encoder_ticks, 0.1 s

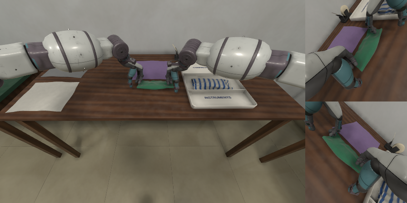R joints 116 43 -93 99 68 -64 45, 788 -122 840, -21 -4 -98, 94 27 -21, 86, tips 21 6 153, 29 110 155, 6 114 155. L joints 119 39 -97 90 79 -59 22, 814 115 840, -20 13 -97, -81 53 24, 51, tips 21 -23 153, 30 -96 155, 6 -93 155. Torso joints 374. Base. Head 0 49. Camera 234 0 1321, 66 0 -75, 0 -100 0
3363,2533,987,3169,2820,1315,2561,86,21,6,153,29,110,155,6,114,155,3401,2491,940,3076,2952,1372,2295,51,21,-23,153,30,-96,155,6,-93,155,374,0,0,2048,2050,2601

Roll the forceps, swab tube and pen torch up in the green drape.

3370,2528,992,3161,2840,1315,2524,84,21,6,153,29,110,155,6,111,154,3410,2485,941,3072,2961,1365,2296,50,21,-23,153,30,-94,155,6,-94,155,376,0,0,2048,2050,2601
